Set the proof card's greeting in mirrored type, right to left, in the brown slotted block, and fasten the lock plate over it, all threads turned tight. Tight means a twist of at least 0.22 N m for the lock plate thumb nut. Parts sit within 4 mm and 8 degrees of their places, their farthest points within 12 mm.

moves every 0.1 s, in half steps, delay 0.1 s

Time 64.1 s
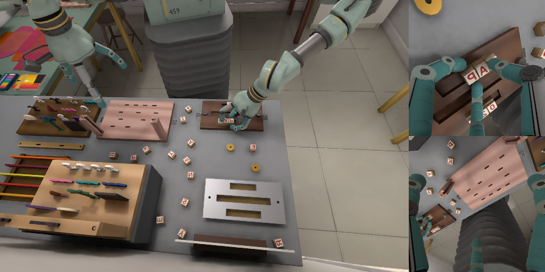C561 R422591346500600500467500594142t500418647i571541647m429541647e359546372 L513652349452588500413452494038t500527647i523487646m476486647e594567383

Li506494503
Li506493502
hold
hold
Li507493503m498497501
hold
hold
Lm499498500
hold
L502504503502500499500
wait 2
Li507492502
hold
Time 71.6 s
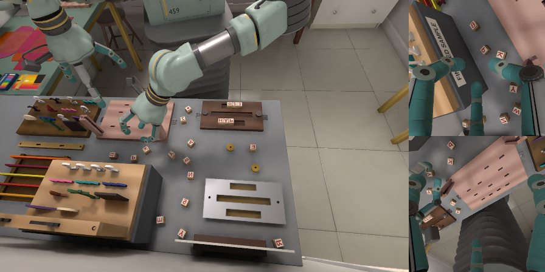C561 R422591345500600500467500594142t500418647i571541647m429541647e359546372 L436623321441579485516530594038t500527647i524486647m476486646e534561359

L420592471
L453608484
L480604493
L496580500
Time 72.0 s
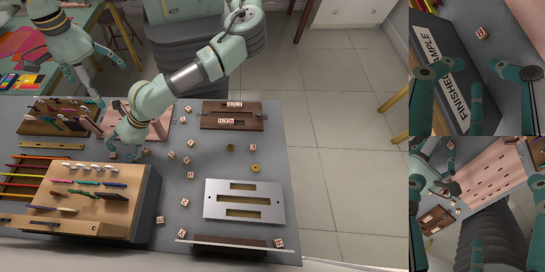C561 R422591345500600500467500594142t500418647i571541647m429541647e359545372 L424641316441579485516530594038t500527647i524486647m476486646e519576359

L502552503
L502524503
hold
hold
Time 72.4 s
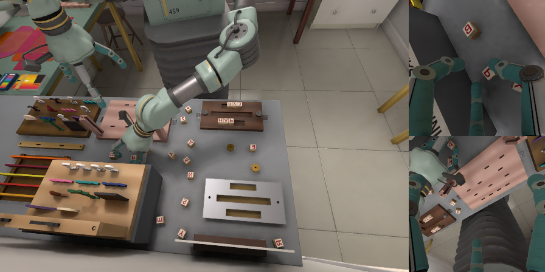C561 R422591345500600500467500594142t500418647i571541647m429541647e359546372 L424649316441579484516531594038t500527647i524486647m476486646e518581360

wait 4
R504496502 L505496504
L506496506
hold
hold
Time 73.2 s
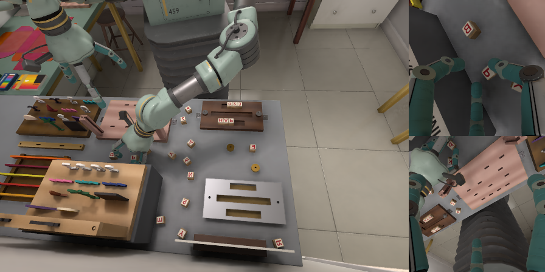C561 R422591345500600500467500594142t500418647i571541647m429541647e359545372 L425649316441579484516531594038t500527647i524486647m476486646e518581360

R502498503
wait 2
L500508504
L500518504
L502528503
